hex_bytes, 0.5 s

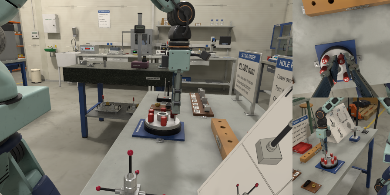R 101 202 639, 1 100 0, -5 0 -100, 18. Base. Camera 301, 0 26 96, 100 -2 0

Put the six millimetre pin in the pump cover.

8027EF856800800800FFF800800800
